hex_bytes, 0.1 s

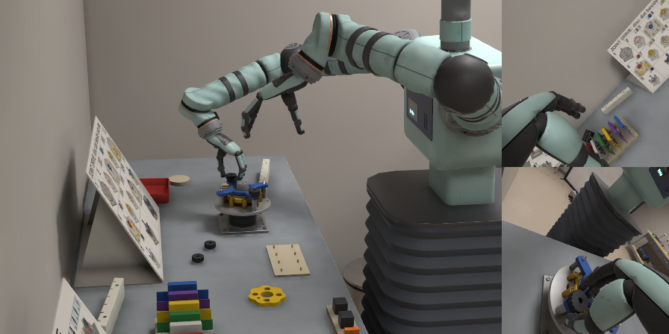R -49 744 2006, 0 100 1, 83 0 -56, 33, tips 13 17 104, 18 63 105, 4 62 105. L 43 455 1465, 0 100 0, 99 0 11, 81, tips 13 10 103, 18 -89 104, 3 -90 105. Base. Camera 859, 0 34 94, 100 0 0

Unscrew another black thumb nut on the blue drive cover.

8047FC8008157F6A889598008008008008008008008008008078017FE800800800000800800800800800800800800800800800800
